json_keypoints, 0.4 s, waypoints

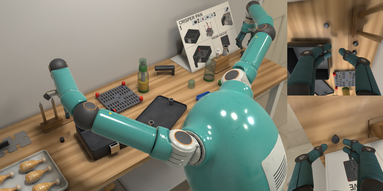R 255 -796 87, 2 0 -100, 49 87 1, 40, tips 0 -29 146, 12 28 147, -12 28 147. L 630 245 120, 0 0 -100, 91 -42 -1, 18, tips 0 18 146, 12 -17 146, -12 -17 146. Base. Camera -287 896 1068, 47 -62 -63, -80 -60 -2
{"right": {"points": [252.6, -796.6, 207.3, 240.5, -822.2, 86.9, 269.8, -770.1, 87.7], "thumb": [0.0, -29.1, 145.7], "index": [11.5, 27.5, 146.5], "middle": [-11.5, 28.1, 146.8]}, "left": {"points": [630.2, 244.2, 240.0, 646.9, 236.8, 119.9, 612.6, 252.7, 120.1], "thumb": [0.0, 18.2, 145.8], "index": [11.5, -16.7, 146.3], "middle": [-11.5, -16.6, 146.4]}, "base": [0.0, 0.0, 0.000]}

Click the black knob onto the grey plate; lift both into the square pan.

{"right": {"points": [251.0, -794.5, 163.9, 238.4, -820.3, 43.5, 268.4, -767.7, 44.3], "thumb": [0.0, -29.4, 145.3], "index": [11.5, 28.5, 146.4], "middle": [-11.5, 28.2, 146.0]}, "left": {"points": [630.1, 244.4, 240.1, 646.7, 237.0, 120.0, 612.5, 252.9, 120.2], "thumb": [0.0, 18.4, 145.8], "index": [11.5, -16.3, 146.3]}, "base": [0.0, 0.1, 0.000]}
